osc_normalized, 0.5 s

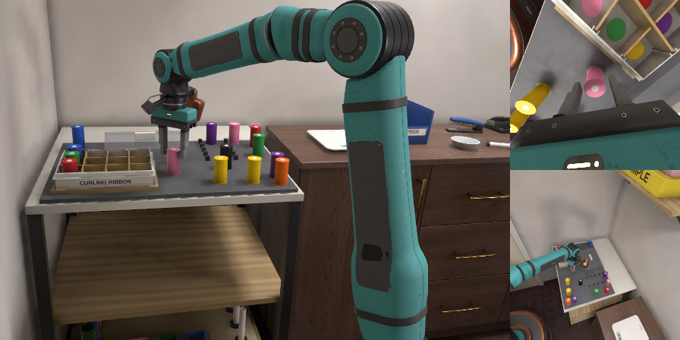R 710 192 72, 0 0 -100, 79 61 1, 50. Camera -419 592 481, 81 -47 -35, -48 -88 6

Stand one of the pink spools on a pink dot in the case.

[0.000, 0.003, 0.012, 0.000, 0.000, 0.000, 0.49]
